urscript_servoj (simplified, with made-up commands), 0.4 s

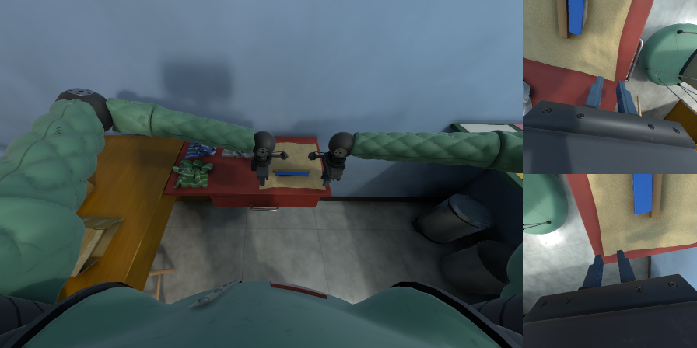R joints 83 61 -107 125 72 -73 -22, 583 -279 816, 0 0 -100, 100 -1 0, 26. L joints 84 29 -107 118 75 -75 1, 587 -7 816, -1 1 -100, -100 2 1, 25. Torso joints 682. Base. Head 0 52. Camera 138 -3 1434, 61 0 -79, 0 -100 0
right: servoj([1.4429, 1.0724, -1.8666, 2.1903, 1.2646, -1.2774, -0.3873])
right: rq_move(194)
left: servoj([1.4598, 0.5082, -1.8656, 2.0577, 1.3111, -1.3159, 0.0107])
left: rq_move(197)
set_torso([0.682])
set_base([0.000, 0.000, 0.0000])
set_head([-0.0011, 0.9002])

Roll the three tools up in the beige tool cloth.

right: servoj([1.4057, 1.0750, -1.8815, 2.1893, 1.1847, -1.2418, -0.3647])
left: servoj([1.4346, 0.4986, -1.8859, 2.0244, 1.2837, -1.2913, -0.0014])
set_base([0.000, 0.000, 0.0001])
set_head([0.0011, 0.8990])
